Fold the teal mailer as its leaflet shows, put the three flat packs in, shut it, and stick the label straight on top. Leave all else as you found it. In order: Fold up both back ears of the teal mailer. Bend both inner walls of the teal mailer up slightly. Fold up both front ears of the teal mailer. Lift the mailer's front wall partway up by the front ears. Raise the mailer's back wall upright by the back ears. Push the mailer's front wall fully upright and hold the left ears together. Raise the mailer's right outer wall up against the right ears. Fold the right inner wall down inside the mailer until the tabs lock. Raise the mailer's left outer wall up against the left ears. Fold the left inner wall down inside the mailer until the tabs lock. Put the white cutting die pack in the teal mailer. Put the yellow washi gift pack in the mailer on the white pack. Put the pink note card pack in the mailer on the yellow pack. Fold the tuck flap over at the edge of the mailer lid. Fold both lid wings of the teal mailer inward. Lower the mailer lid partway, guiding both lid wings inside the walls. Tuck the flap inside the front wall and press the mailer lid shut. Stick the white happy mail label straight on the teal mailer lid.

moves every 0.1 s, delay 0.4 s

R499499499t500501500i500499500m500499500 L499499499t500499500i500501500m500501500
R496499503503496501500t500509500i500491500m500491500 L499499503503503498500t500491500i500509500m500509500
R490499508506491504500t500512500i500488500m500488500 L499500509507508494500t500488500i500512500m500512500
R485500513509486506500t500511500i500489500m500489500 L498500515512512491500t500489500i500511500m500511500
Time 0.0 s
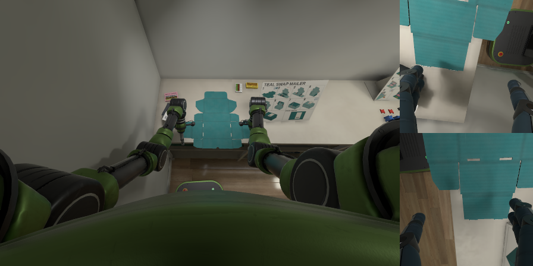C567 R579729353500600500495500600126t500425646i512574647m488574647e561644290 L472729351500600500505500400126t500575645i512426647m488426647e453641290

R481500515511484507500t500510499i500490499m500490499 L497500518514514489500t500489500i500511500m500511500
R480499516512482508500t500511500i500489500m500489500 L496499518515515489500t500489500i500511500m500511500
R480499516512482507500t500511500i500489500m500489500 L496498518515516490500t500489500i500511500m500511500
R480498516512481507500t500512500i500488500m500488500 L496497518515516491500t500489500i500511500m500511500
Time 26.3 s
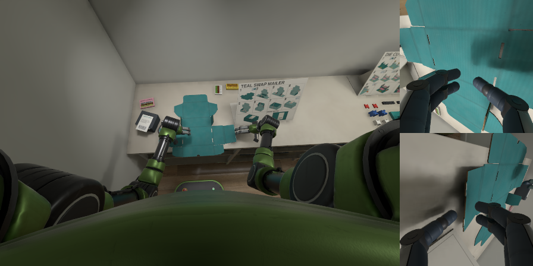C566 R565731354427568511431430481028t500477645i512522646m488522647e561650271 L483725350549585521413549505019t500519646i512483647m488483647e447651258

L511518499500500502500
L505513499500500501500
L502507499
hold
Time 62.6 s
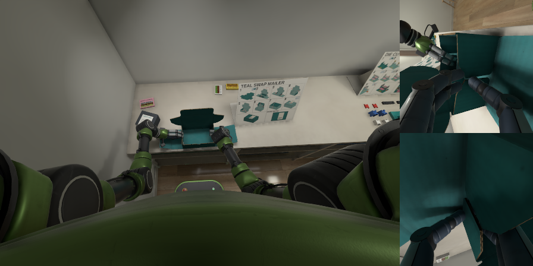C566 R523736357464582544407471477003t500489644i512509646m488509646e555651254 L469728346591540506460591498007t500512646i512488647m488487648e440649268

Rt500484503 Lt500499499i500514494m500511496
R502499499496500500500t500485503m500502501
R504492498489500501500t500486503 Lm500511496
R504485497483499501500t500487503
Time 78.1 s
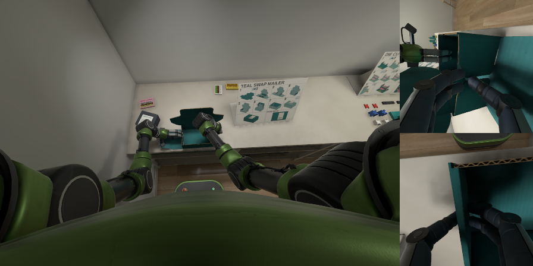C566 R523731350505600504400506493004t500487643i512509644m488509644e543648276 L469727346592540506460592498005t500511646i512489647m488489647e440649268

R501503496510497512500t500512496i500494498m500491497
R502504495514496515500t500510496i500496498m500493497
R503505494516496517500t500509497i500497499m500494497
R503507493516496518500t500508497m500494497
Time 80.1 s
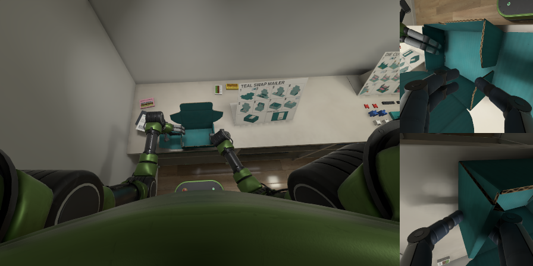C566 R523733348466586538406472479006t500488643i512511645m488510645e558651248 L472718349564576506424565495024t500522645i512481647m488481646e445650261

L537493510499500524500
L543495509499499520500
L551498509499499516500
L560502510499499514500
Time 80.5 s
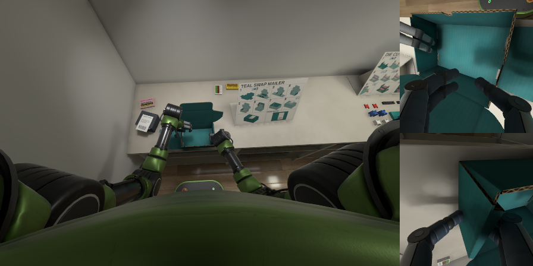C566 R523733348466586538406472479006t500488643i512511645m488510645e558651248 L482715352541591506409542494024t500522645i512481647m488481646e451649269

L566505510499500513500
Rt500503500m500492497 L564505509499500512500
L554504506499500510500
L535502503
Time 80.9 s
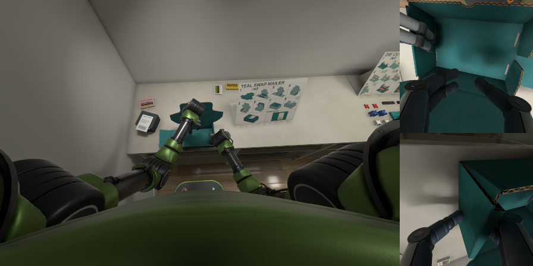C566 R523733348466586538406472479006t500488643i512511645m488510645e557651248 L495714355520598505402520492024t500522645i512481647m488481646e462644281

Rm500491496 L517501500500500503500
hold
hold
hold
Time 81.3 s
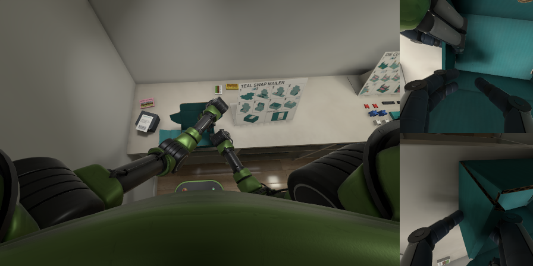C566 R523733348466586538406472479006t500488644i512511645m488511645e557651247 L515716358507600504401507492024t500522645i512481647m488481646e479632293

L499501499
L498505499
L496509498
L496511498
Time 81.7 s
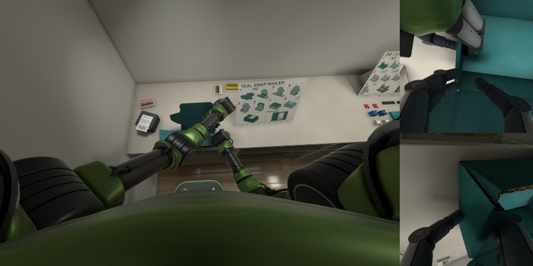C566 R523733348466586538406472479006t500488644i512511645m488511645e557651248 L517716359505600504400505492024t500522645i512481647m488481646e481631294

L496511499
hold
Li500499501
hold
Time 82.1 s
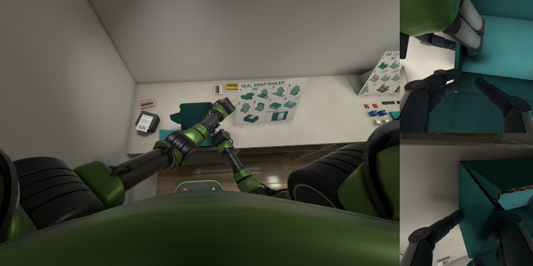C566 R523733348466586538406472479006t500488644i512512645m488511645e557651248 L517718358505600504400505492024t500522645i512481647m488481646e481631295

Lm500499501
Li500498502
hold
R501503499t500509496i500490497m500486493 L495507498
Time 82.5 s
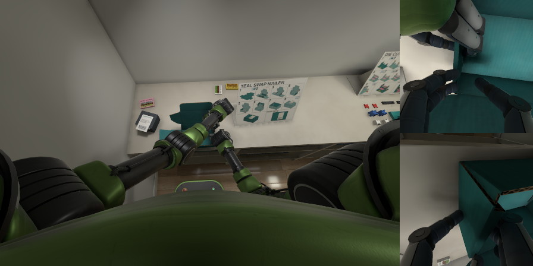C566 R523733348466586538406472479006t500488644i512512645m488511645e557651248 L517719359506600504401506492024t500522645i512481645m488481646e481630296

R500504500t500517491i500484493m500480489 L494509498i500498503
R500504501 L493510498
Rt500517492i500483493m500478489 Li500498503m500499501
hold
hold
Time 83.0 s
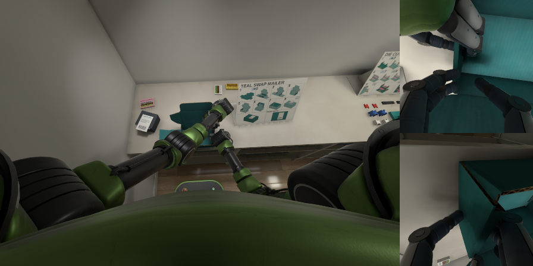C566 R523733348466586538406472479005t500489644i512511645m488510645e557651249 L517719359507600504401507492024t500522645i512480645m488480646e480631296

R500505500 L494513498i500499503m500500501
R500507500 L493514498
L491516498
L490518498500499503500
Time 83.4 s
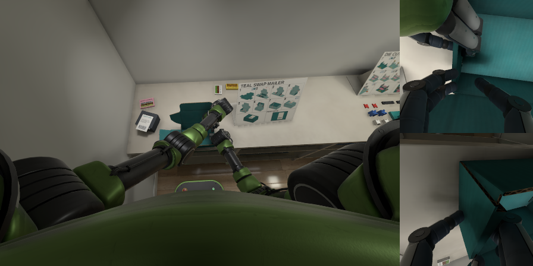C566 R523733349466586538406472479004t500489643i512511645m488510645e557651250 L516719360507600504401508492025t500522645i512479646m488479647e480631296

Lm500501501
Li500500503
hold
hold
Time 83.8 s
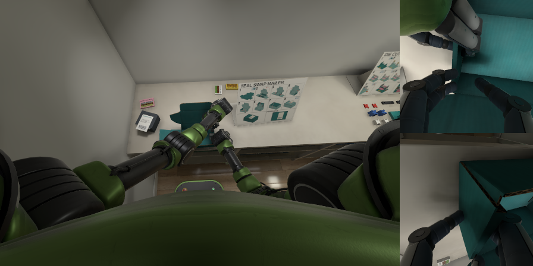C566 R523733350466586539406472479004t500489643i512511645m488510645e557651250 L516719360508600504401508493025t500522645i512479646m488479647e479631297

R500508501 L490521498i500501503m500503500
L488523498
L488524498i500502504m500503501
Rt500516494i500483492m500478488
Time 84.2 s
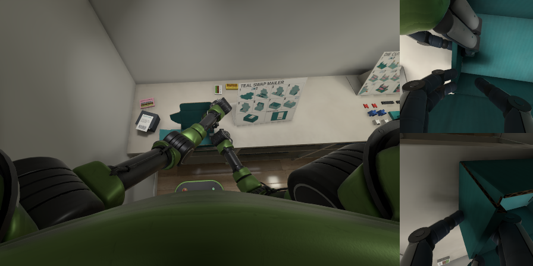C566 R523733350466586539406472479004t500490643i512511645m488510645e557651251 L516719360509600504401509492026t500522645i512478646m488478647e479631297

Lm500504501
hold
Li500503504
Lm500505500
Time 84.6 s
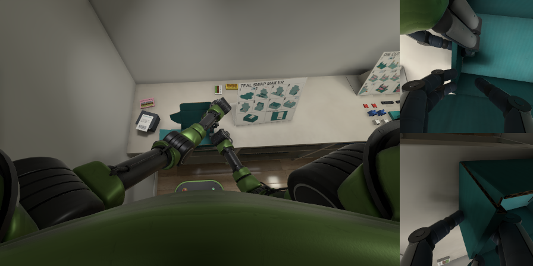C566 R523733350466585539406472478004t500490643i512511645m488510645e556651252 L516719361510599504401510493026t500522645i512478646m488478647e479631298

hold
Li500504504
Rt500511496i500487494m500482490 L491520498m500506500
R500506501t500507498i500489496m500484492 L495513498
R500504501t500505499i500491497m500486493 L498506498
R500502501t500504499i500492497m500488494 L500499499
R500501500t500504499i500493497m500489495 L501496499i500503503
